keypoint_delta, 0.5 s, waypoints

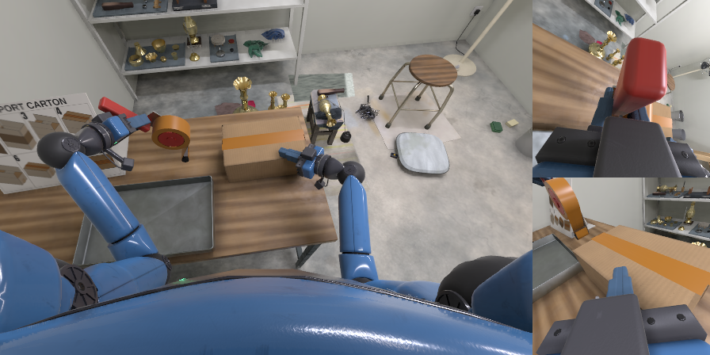R 57 659 442, -82 27 51, 52 0 85, 0. L -355 531 459, 27 54 80, 83 -55 8, 26. Base. Head 0 62. Camera 805, 0 88 47, 100 0 0

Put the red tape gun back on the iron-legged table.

R562454527499521481496520483 L485461457462541487500495500 B500500500
